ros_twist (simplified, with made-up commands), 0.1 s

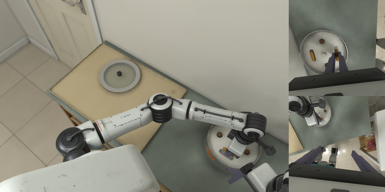R 416 -144 1155, 0 0 -100, 0 -100 0, 128. L 571 22 916, 0 0 -100, -91 -42 0, 13. Base. Camera 155 -80 1808, 22 48 -85, 89 -46 -3

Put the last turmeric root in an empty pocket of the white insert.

right_twist: {linear: {x: 0.000, y: 0.000, z: 0.000}, angular: {x: 0.00, y: 0.00, z: 0.00}}
right_gripper: {position: 0.128}
left_twist: {linear: {x: 0.000, y: 0.000, z: -0.040}, angular: {x: 0.00, y: 0.00, z: 0.00}}
left_gripper: {position: 0.000}
cmd_vel: {linear: {x: 0.000, y: 0.000}, angular: {z: 0.00}}
